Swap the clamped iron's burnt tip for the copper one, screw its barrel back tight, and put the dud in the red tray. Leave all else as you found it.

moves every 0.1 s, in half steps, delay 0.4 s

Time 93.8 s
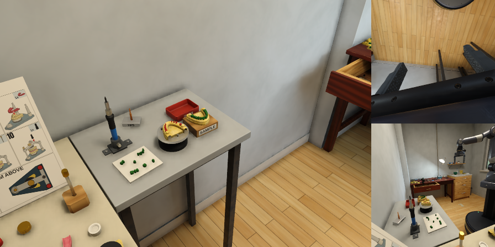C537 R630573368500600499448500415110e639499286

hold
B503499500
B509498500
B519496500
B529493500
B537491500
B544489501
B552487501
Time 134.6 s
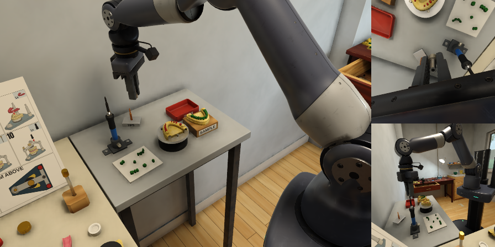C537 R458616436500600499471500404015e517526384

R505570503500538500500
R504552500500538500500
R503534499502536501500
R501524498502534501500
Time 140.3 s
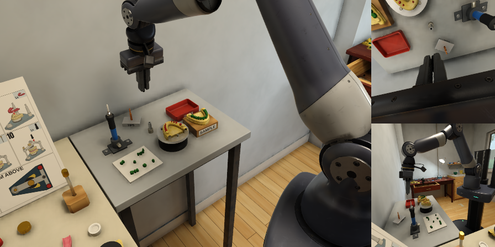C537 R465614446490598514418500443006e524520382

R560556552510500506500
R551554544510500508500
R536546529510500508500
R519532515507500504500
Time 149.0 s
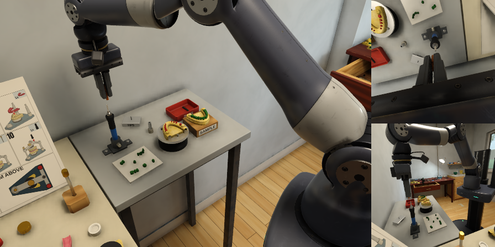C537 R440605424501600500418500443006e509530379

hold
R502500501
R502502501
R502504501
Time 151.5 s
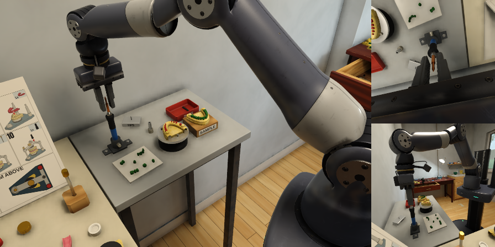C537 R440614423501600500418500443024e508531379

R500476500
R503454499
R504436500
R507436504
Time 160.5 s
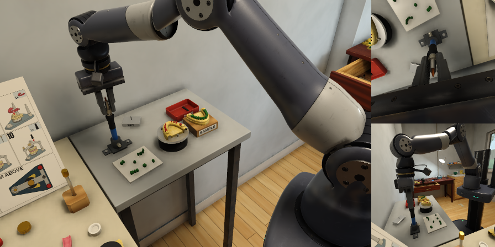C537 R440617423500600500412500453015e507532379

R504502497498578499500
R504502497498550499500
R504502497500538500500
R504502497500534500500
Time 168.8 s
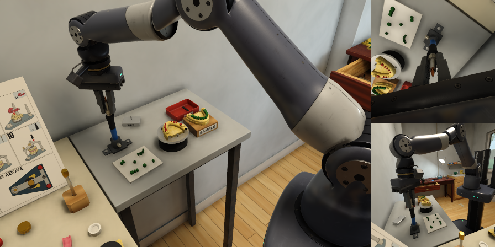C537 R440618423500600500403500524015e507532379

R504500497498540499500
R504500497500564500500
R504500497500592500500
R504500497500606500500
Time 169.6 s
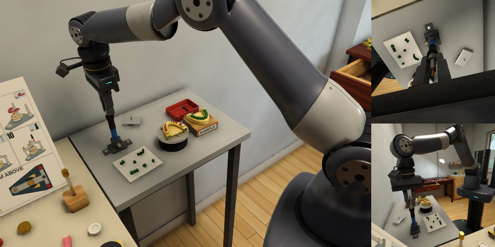C537 R440618423501600500452500588015e507532379

hold
hold
R503500499500500500500
hold
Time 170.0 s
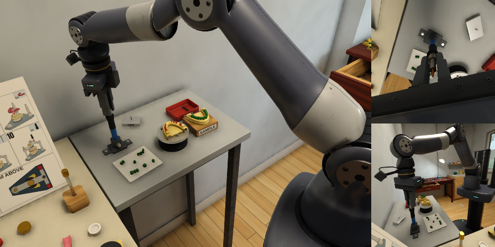C537 R440618423501600500534500594015e507532379

R503500499500496500510
R503500499500472500507
R502500501500444500500
R502498501500418500500
R503498499500402500500
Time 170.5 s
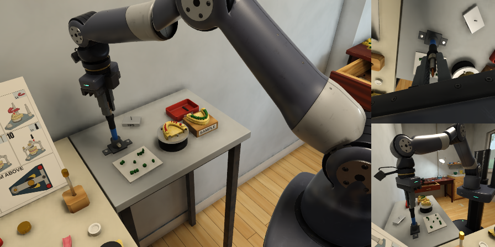C537 R440618423501600500538500593015e507532379

R501498498500394500500
R500498500500394500500
R502498501500392500500
R503498499497392501500
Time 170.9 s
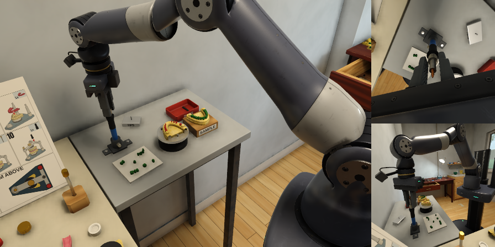C537 R440618423501600500491500600022e507532379

R503498499498392499500
R503498499500394500500
R501498498499394502500
R502498501499392502500
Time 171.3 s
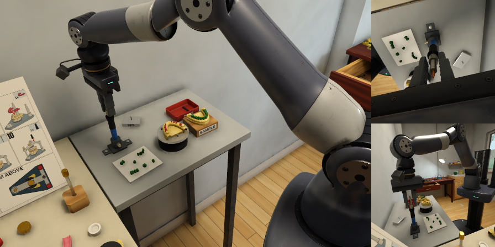C537 R440618423501600500429501570022e507532379

R502498501500392500500
R503498499500394500500
R503498499500392500500
R503498499500392500500
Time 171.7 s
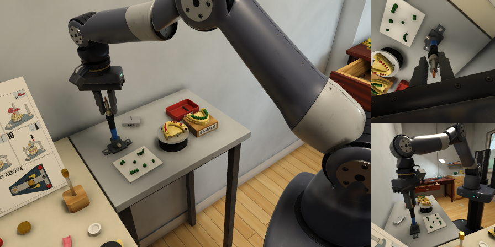C537 R440618423501600499401501487022e507532379

R503498499500394500500
R503500499500392500500
R502500501500392500500
R500498500500392500500
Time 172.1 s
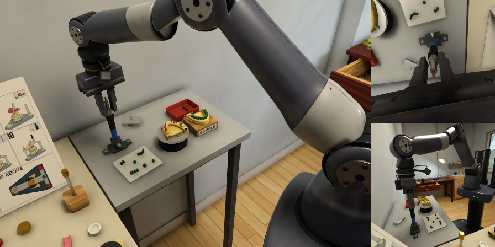C537 R440618423501600500433500426022e507532379

R501498498500392500500
R503498499500392500500
R503498499500392500500
R503498499500392500500
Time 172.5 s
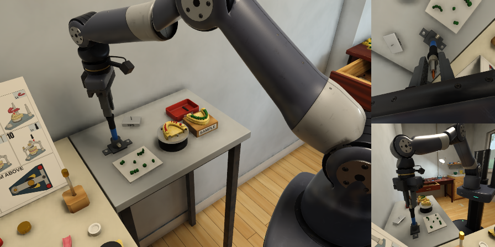C537 R440618423501600500507500400022e507532379

R503498499500392500500
R502498501500394500500
R502498501500394500500
R503500499500392500500
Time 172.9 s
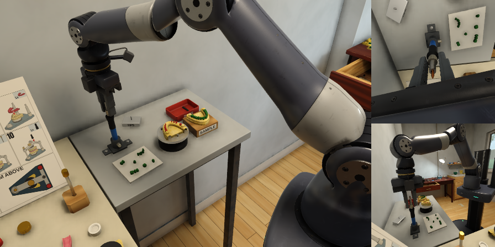C537 R440618423501600500577499436022e507532379

R503500499500392500500
R503498499498400499500
R502498501498438499500
hold
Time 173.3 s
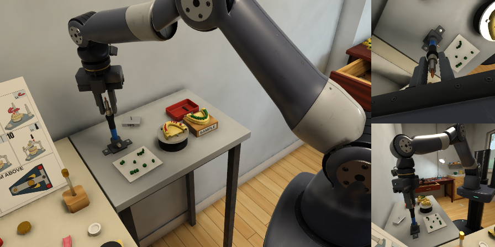C537 R440618423501600500599499512022e507532379

hold
R501498498
hold
hold
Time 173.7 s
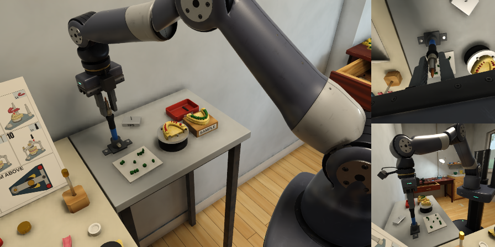C537 R440618423502600500570499572022e507533379

R503498499501528503485
R503498499501558503500
R503496499499582502500
R503496499500598500500
R503498499500606500500
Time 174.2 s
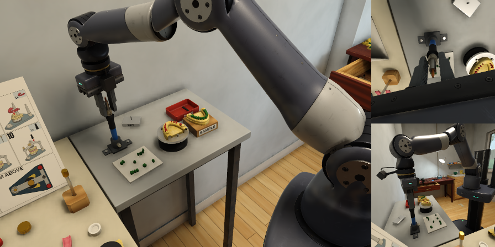C537 R440618423501600500571499570022e507533379

R504498500500604500500
R504498500500578500500
R504498500500552500500
R504498500500538500500
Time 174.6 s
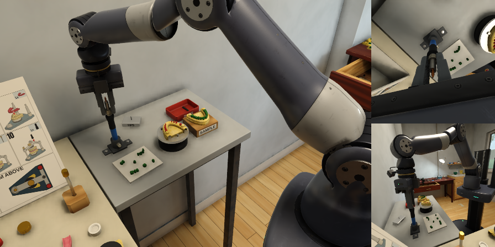C537 R440618423500600500599500513015e507532379

R504498500500534500500
R504498500500534500500
R504498500500540500500
R504498500500566500500
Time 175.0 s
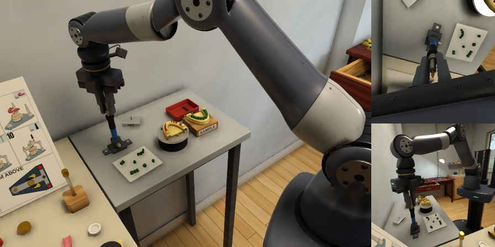C537 R440618423500600500592500461015e507532379

R504498500500592500500
R505498498500604500500
R505498498500608500500
R507498499498608499500
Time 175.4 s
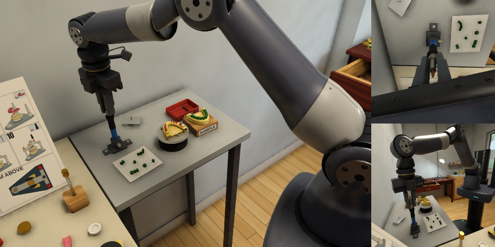C537 R440618423500600500576500435015e507532379

R507498499498606499500
R505498498500608500500
R505498498500608500500
R506498497498608499500
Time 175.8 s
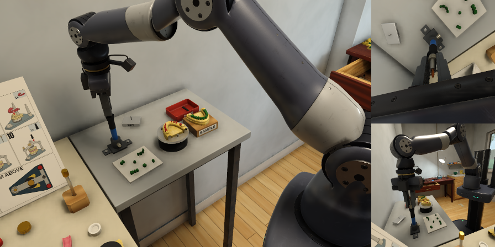C537 R440618423500600500499500400015e507532379

R506498497498608499500
R506498497498606499500
R506498497498606499500
R505498496498606499500
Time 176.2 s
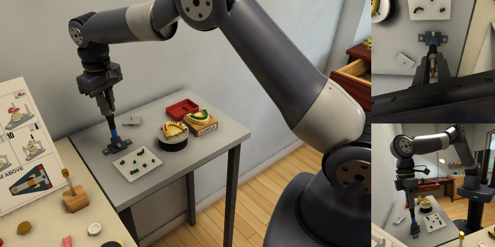C537 R440618423500600500433500425015e507532379

R505498496498608499500
R504498497499608502500
R504498497499606502500
R504498497498606499500
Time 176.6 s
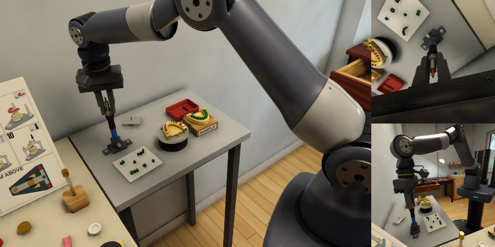C537 R440618423500600500400500496015e507532379

R504498497498608499500
R504498497500608500500
R504498497500608500500
R504498497500608500500
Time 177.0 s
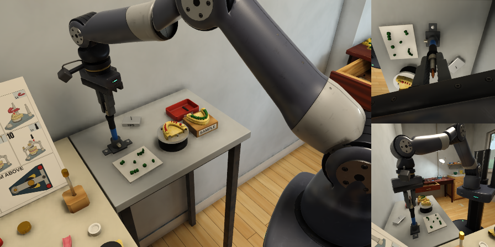C537 R440618423500600500428500569015e507532379

R504498497500600500500
R504498497500562500500
R503498499500522500500
hold
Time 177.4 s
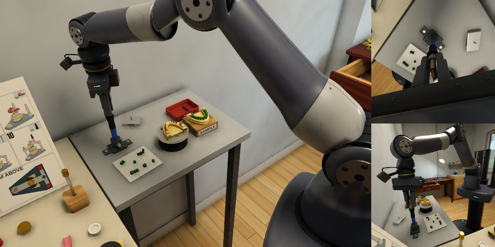C537 R440618423501600500500500600015e507532379

hold
R503498499500472500510
R503498499500442500507
R503498499500416500500
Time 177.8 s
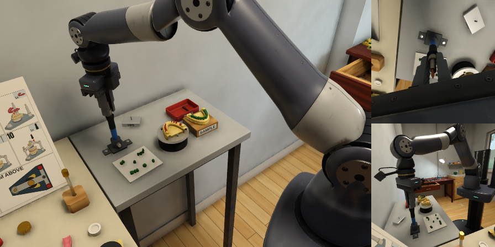C537 R440618423501600500538500593015e507532379

R503498499500400500500
R503498499500394500500
R501498498500392500500
R501498498500392500500
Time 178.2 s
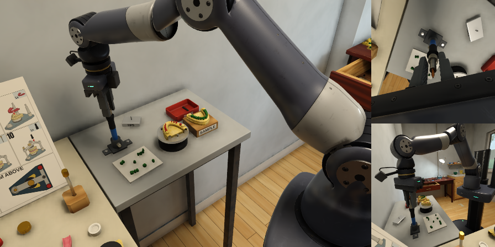C537 R440618423501600500500500600022e507532379

R502500501500394500500
R502500501500392500500
R503498499500392500500
R503498499500392500500
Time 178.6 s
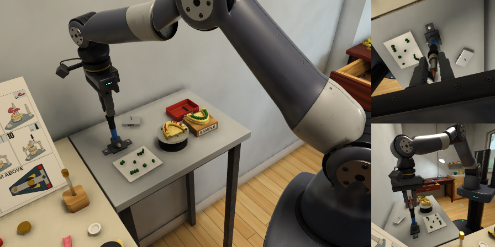C537 R440618423501600500436500577022e507532379

R503498499500392500500
R502498501500392500500
R503498499500394500500
R503498499500394500500
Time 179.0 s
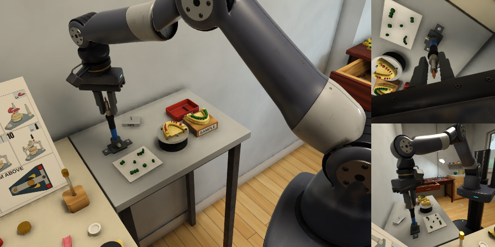C537 R440618423500600500400500507022e507532379

R501498498500392500500
R500498500500394500500
R503500499500394500500
R503500499500392500500
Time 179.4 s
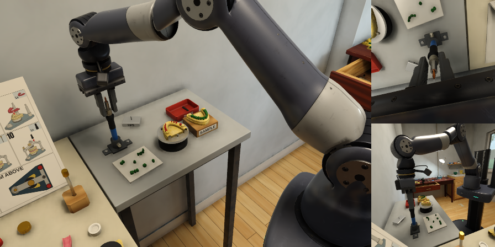C537 R440618423500600500426500433022e507532379

R503498499500392500500
R502498501500392500500
R502498501500392500500
R503498499500394500500
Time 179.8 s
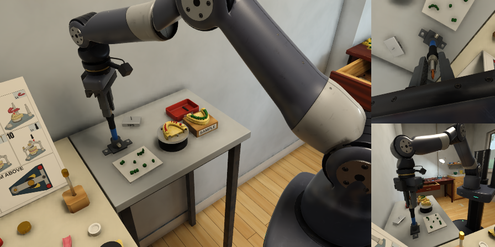C537 R440618423500600500497500400022e507532379

R503498499502394501500
R503498499502392501500
R503498499500392500500
R501498498500392500500
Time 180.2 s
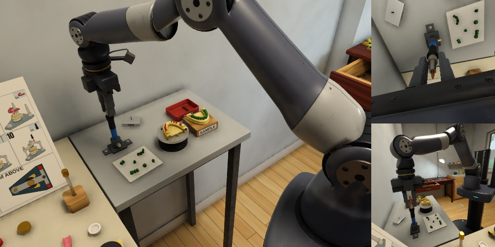C537 R440618423501600499577499436022e507532379

R502498501500392500500
R502498501500392500500
R503500499500400500500
R503500499500436500500
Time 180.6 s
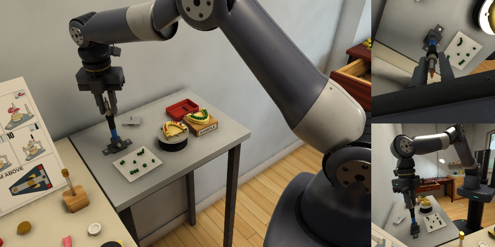C537 R440618423501600500600499502022e507532379

hold
hold
hold
R501498498499528502485
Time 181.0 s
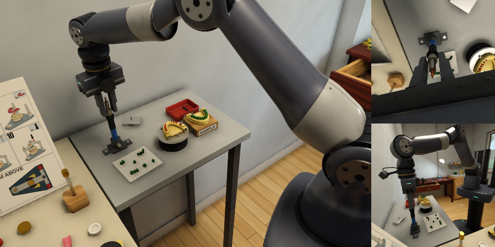C537 R440618423501600500570500571022e507532379

R501496498499558502500
R502496501500584500500
R502498501500598500500
R502498501500604500500
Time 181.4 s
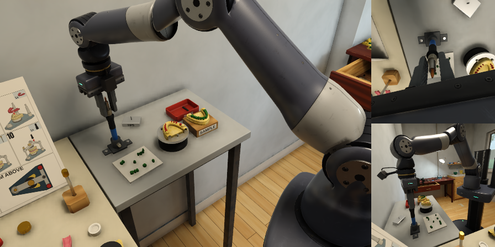C537 R440618423500600499575500566022e507532379

R502498501500608500500
R503498502500608500500
R503498502500602500500
R504498500500576500500
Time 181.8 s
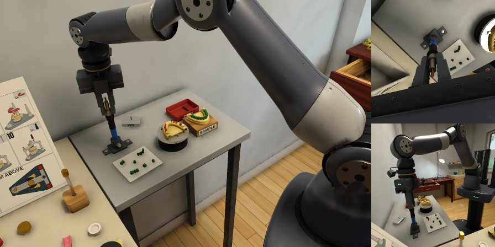C537 R440618423500600499599500513015e507532379

R504498500500550500500
R504498500500538500500
R504498500500536500500
R504498500500534500500
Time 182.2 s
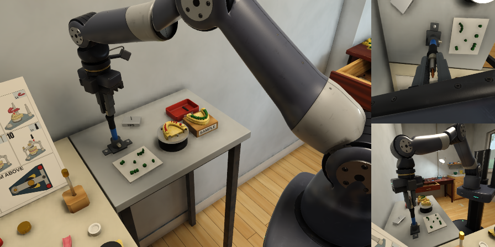C537 R440618423500600500577500436015e507532379

R504498500500540500500
R504498500498566499500
R506498501498592499500
R507498499500604500500
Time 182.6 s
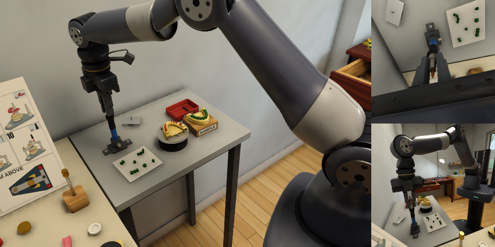C537 R440618423500600500556500417015e507532379

R505498498500606500500
R505498498498606499500
R505498498498608499500
R506498497498608499500
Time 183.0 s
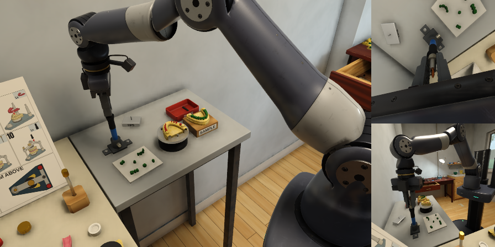C537 R440618423500600500508500400015e507532379

R506498497498608499500
R505498496497608501500
R505498496497608501500
R505498496497606501500
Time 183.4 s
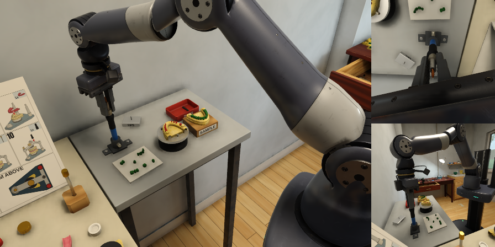C537 R440618423500600500434500425015e507532379

R505498496498608499500
R503498495498608499500
R503498495499608502500
R502498497499608502500
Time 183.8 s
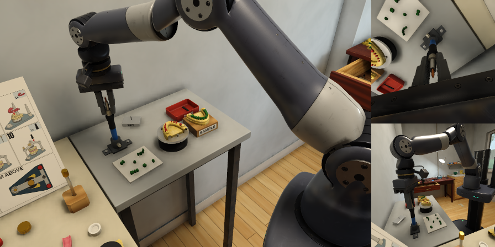C537 R440618423500600500400500496015e507532379

R502498497497606501500
R502498497497608501500
R502498497500608500500
R501498498500608500500
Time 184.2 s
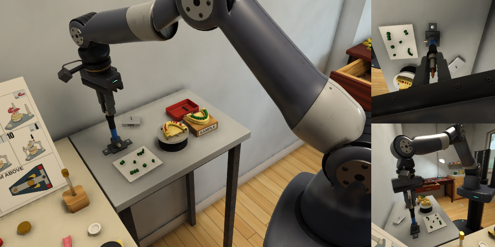C537 R440618423500600500428500569015e507532379

R501498498499600502500
R501498498499564502500
hold
R501498498500504500500
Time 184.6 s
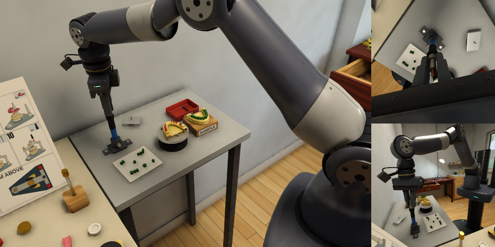C537 R440618423501600500500500600015e507532379

hold
hold
R500498500500472500510
R500498500500440500507
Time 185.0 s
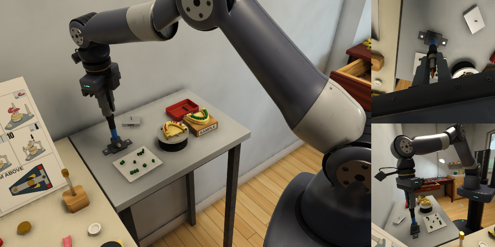C537 R440618423500600500537500593015e507532379

R501498498499416502500
R503498499500398500500
R504498500500392500500
R503500499500390500500
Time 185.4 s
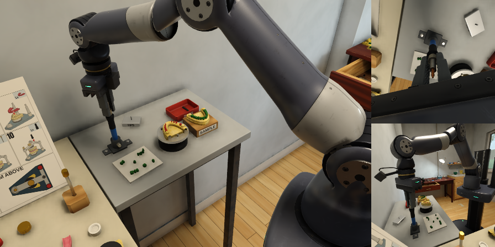C537 R440618423501600500518500598024e507532379

R503498499500390500500
R502498501500390500500
R502498501500390500500
R503500499500390500500
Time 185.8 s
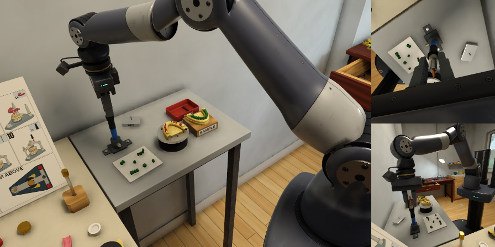C537 R440618423500600500451501587022e507532379

R503498499500390500500
R503498499500390500500
R502498501500390500500
R501498498500390500500
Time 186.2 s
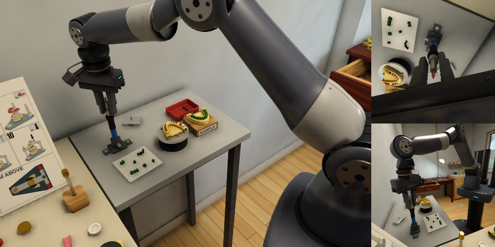C537 R440618423501600500403501523022e507532379

R503498499500390500500
R503498499500390500500
R502498501500390500500
R500500500500390500500
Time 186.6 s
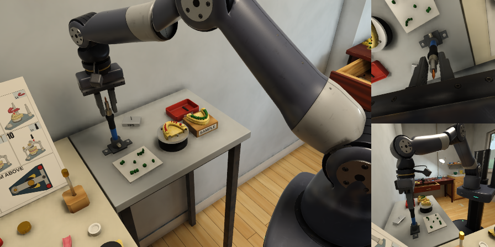C537 R440618423501600500423500436022e507532379

R503500499500390500500
R503498499500390500500
R503496499499390502500
R503498499499390502500
